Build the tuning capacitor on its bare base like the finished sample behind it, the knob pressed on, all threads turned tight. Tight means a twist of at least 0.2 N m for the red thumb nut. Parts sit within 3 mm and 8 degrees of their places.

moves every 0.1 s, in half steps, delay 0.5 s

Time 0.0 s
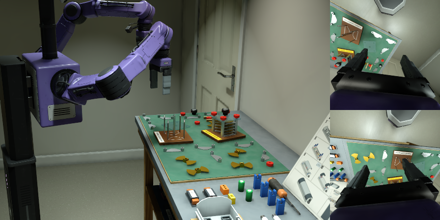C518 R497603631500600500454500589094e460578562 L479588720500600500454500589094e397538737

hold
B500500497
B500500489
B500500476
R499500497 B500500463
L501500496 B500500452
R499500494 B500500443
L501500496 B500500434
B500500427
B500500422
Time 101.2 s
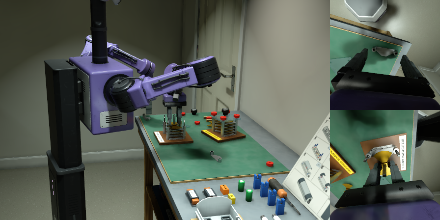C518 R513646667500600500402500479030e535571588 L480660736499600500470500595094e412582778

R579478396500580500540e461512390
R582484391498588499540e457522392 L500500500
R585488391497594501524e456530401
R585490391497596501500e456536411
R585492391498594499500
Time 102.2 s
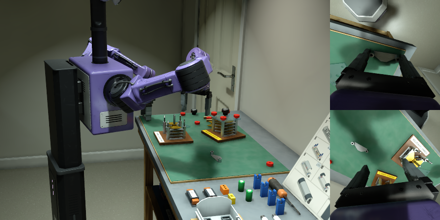C518 R538628636499600500422499562094e520573552 L480666736500600500470500595085e413584779

R526510469497518501500 L533430440500548500500
L548436414500568500500e590440476
R505504496498502499500 L557444396500586500500e613446467
L561452387500594500500e618454461
L559458386498600499500e619468452
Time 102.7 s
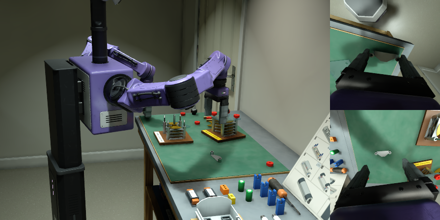C518 R553628616500600501463499593094e513582542 L480658735500600500474500597085e412580778

L559460386497600501500e615478447
L559462386497600501500e611490442
L562464385498598499500e608496435
L562466385498594499500e603504429
L560470389498586499500e595510426
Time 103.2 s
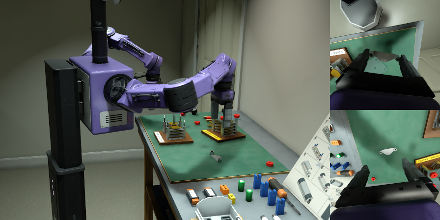C518 R555629614500600500469500595094e513582542 L491645715499600501530499596085e436568770

L551478402498570499500e579512432
L543488421498552499500e562514443
L529506450498532499500
L518524473498518499500
L508524491
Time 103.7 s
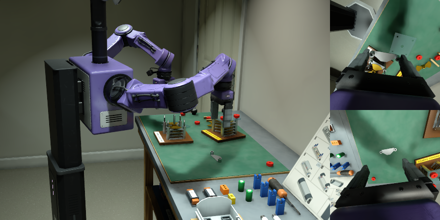C518 R555629614500600500469500595094e513582542 L504636690499600501586500551085e459566756

hold
hold
hold
L498504499
L498510499
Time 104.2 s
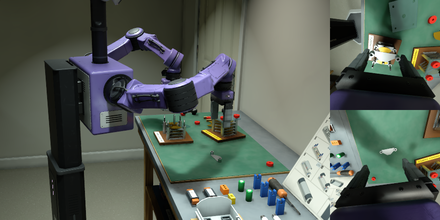C518 R555629613500600500469500595094e513582542 L511637676499600501598501521085e468570747

L500522500
L499530502
L499534502
L500530500
L500520500
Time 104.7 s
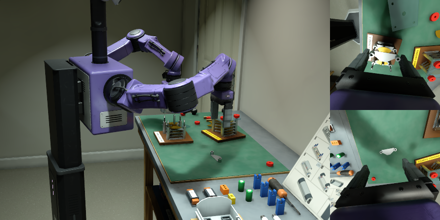C518 R555629613500600500469500595094e513582542 L511638676500600500598500521085e469570747

hold
hold
hold
L500512500e505514503
L500522500
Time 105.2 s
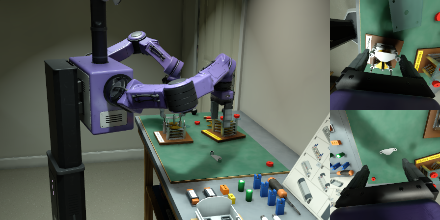C518 R555629614500600500469500595094e513582542 L512644676500600500598500521085e470573747

L500522500
hold
hold
L498500499500500500510
hold
hold
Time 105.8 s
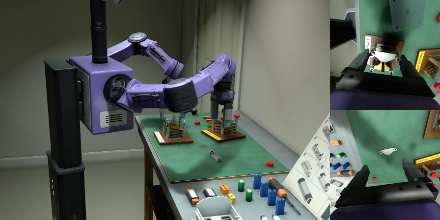C518 R555629613500600500469500595094e513582542 L511647676500600500598500521085e471575748

hold
hold
hold
R499496502 L500476500
R498496503 L501454503
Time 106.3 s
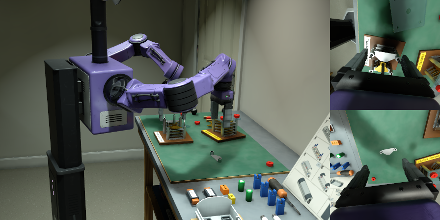C518 R555629614500600500469500595094e513582542 L511648676500600500598500521094e471575748

R496514507 L506434513500502500500
R494538508 L514432529500506500500e477478516
R493570510 L532440557500510500500e473494530
R497590512 L546454586500514500500e472508539
R497600512 L558468608500518500500e470520545
R495596511 L563476619500520500460
R494578508 L564482624500522500460
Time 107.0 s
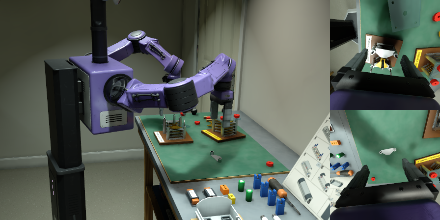C518 R555631614500600500469500595094e513582542 L512639678500600500598500519094e468571748

R497558505 L564484624500524500461
R499532502 L564486624501524498500e489530524
L565486625501524498500e496530517
R500502500e499510497 L565488625503524499500e504530508
L564490624503522499500e513526499
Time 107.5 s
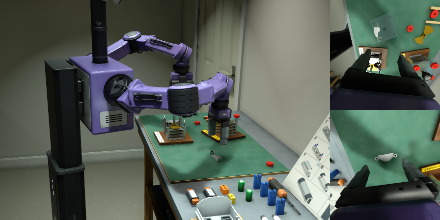C518 R554651617499600499469500595094e516586543 L524631700500600500600500506054e462574757

L562494616501520498500
R500500500 L555498604501516498500
L545504583501512498500
L532510560501508498500
L519508532
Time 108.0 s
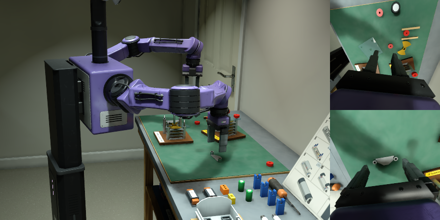C518 R553655617500600499469500595094e516588543 L538628728500600500599500488038e462580760

hold
hold
hold
hold
R500524500
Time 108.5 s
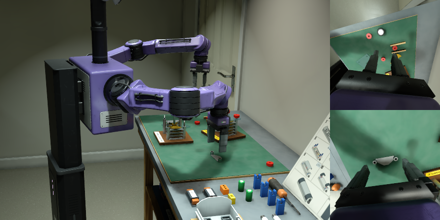C518 R554655617500600500469500595094e516588543 L547629745500600499598500479038e465584758

R500546500
R500560500
R500552500
R500534500501500498500
hold
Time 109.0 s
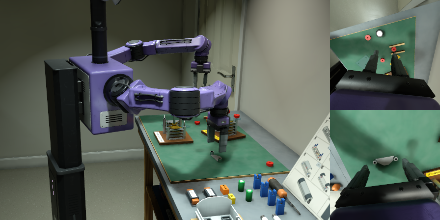C518 R554656617500600500469500595094e516588543 L548629745500600500598500479038e465584758

hold
R498500499500500500479
hold
hold
hold
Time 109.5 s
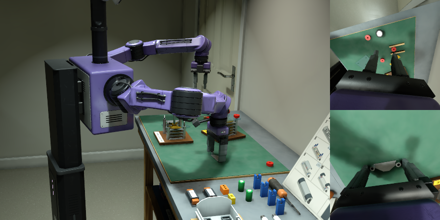C518 R554666617500600500469500595094e518589544 L548629745500600500598500479038e465584758

R500496500
R500476500
R498452503500498500500
R488432514500486500500
R474422528500470500500
R450424553500444500500
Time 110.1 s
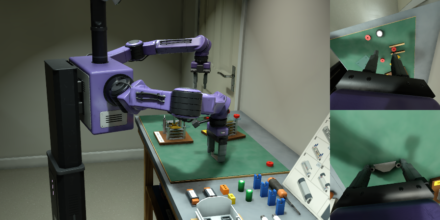C518 R554666617500600500469500595085e518589544 L548629745500600500598500479038e465584758

R431428574500424500500
R420438588499408502500e533450551
R416446593499402502500
R413452594501398503500
R413456594502398501500
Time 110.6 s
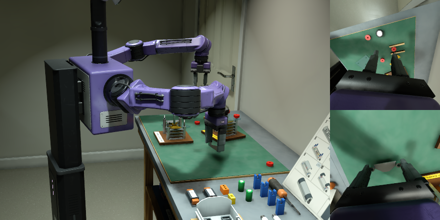C518 R550652621501600500454500589085e517585544 L548629745500600500598500479038e465584758

R411458594502402501500e534454585
R413462594502408501500e533460592
R423470583501424503500e527470585
R437484569501444503500e520478574
R460504545502466501500
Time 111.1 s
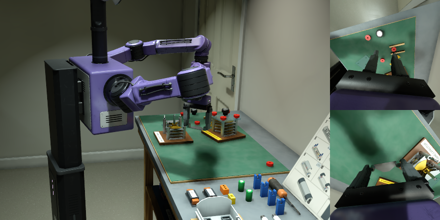C518 R532640641500600499406501535085e525573558 L548629745500600500598500479038e465584758

R476522525502482501500
R491522511
R496514502502498501500
hold
hold
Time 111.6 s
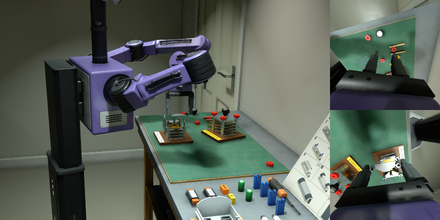C518 R516635657500600499401500483085e530566576 L548629745500600500598500479038e465584758

hold
R502504501
R502510501
R502522501
R500530500
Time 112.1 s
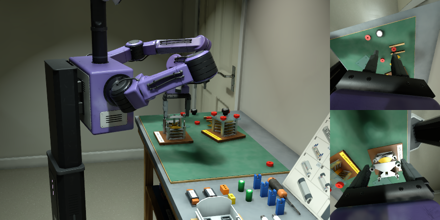C518 R515638659500600500402500480085e531567578 L548629745500600500598500479038e465584758

R500534500
R501530498
R500518500
R498508499
hold
hold
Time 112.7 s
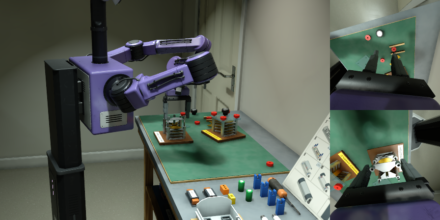C518 R515642659500600500402500480085e532569579 L548629745500600500598500479038e465584758

hold
R500512500
R500522500e508516503
R500522500
hold
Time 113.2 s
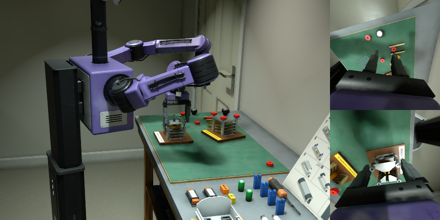C518 R515645659500600500402500480085e533570579 L548629745500600500598500479038e465584758

hold
R498500499500500500510
hold
hold
hold
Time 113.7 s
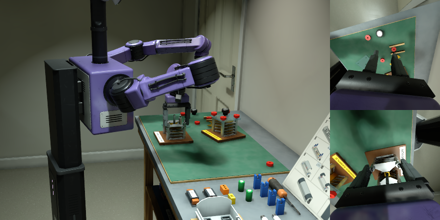C518 R515648659500600500402500480085e534572579 L548629745500600500598500479038e465584758

hold
hold
hold
hold
R500480500 L504494491
R501458498 L509490479
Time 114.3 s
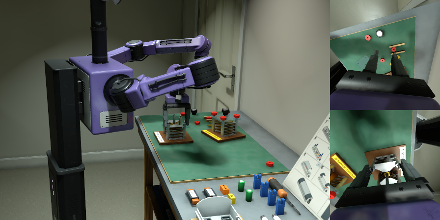C518 R515648659500600500402500480094e534572579 L548629745500600500598500479038e465584758

R504438493500498500500 L518502462
R511434481500496500500 L525522445e529510471
R524440456500494500500 L533548428e539526463
R538450429500492500500 L540566418500502500500e542534456
R549462405500488500500 L543578413e548538446
R556470391500484500466 L541582414e546536442
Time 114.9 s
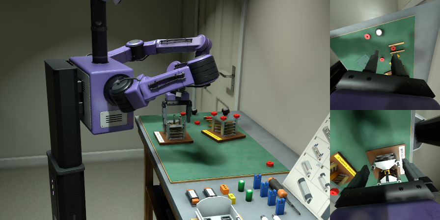C518 R515642658500600500402500479094e532569578 L549628743500600500598500479038e467583756

R561478384498484499500 L536578421e541538443
R561482384497484501500 L531572432e533538447
R561484384497484501500 L523560451
R561486384497484501500 L516546469
R556490391498486499500 L507528486
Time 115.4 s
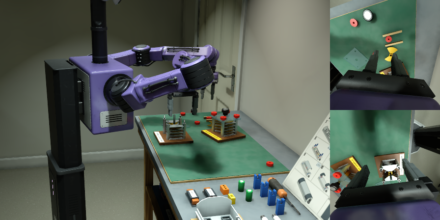C518 R524631643500600501404500472073e525573559 L557642726500600500598500478038e476590746

R551496402498488499500 L503512495
R538504425498490499500
R529510445
R516510469
hold
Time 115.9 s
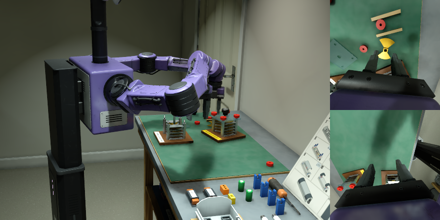C518 R537628618499600501408500461060e512588539 L562654715500600500598500478038e481596737

hold
hold
L500522500
L498546499
L498560499
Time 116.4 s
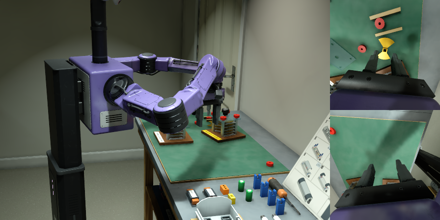C518 R542629607500600501410500457060e506596534 L563655715500600500598500478038e481596737

R502500501 L500552500
L500534500
hold
hold
L500500500500500500470
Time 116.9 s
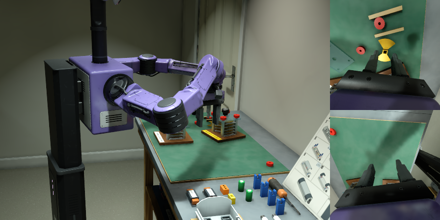C518 R543629607500600500410500457060e506596534 L562661715500600500598500478038e481599736

hold
hold
hold
L499496502
L499476502
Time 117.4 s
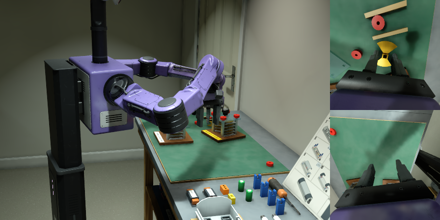C518 R543629607500600500410500457060e506596534 L562665715500600500598500478033e482601736

L498454499e497482508
L487432487500498500500e492470516
L471424471500494500500e488462526
L448426448500488500500e481450535
L425434428500482500500e472446542
L408444415499476502500e474444535
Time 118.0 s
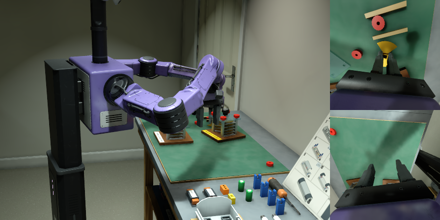C518 R543629607500600500410500457060e506596534 L562663715500600500598500478015e481599737

L399448406499474502500e475444527
L397454402499472504500e479442513
L395458401501472503500e484442502
L395460401501472503500e486440493
L397462402499472502500e488440485
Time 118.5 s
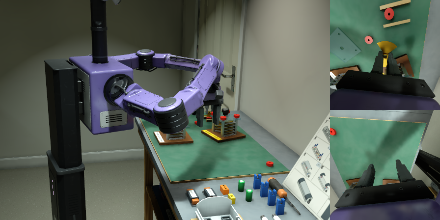C518 R543629607500600500410500457060e506596534 L553648705501600500599499486015e477589744

L400466405499474502500e491444477
L409472413499478502500e493448474
L427484430499484502500e498464474
L445494449499490502500
L468502472499494502500
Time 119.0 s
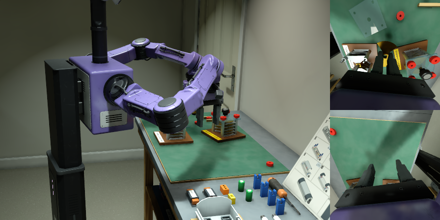C518 R543629607500600500410500457060e506596534 L531638684501600501600499507015e473576745

hold
hold
L498500499
hold
hold
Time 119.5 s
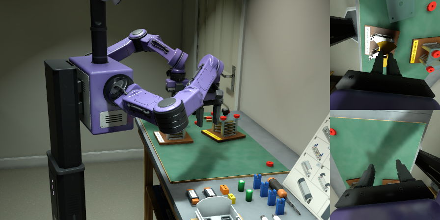C518 R543629607500600500410500457060e506596534 L514634669501600501598499520015e472568740

L500504500
L500510500
L500516500
L498516499
L498516499
L500518500
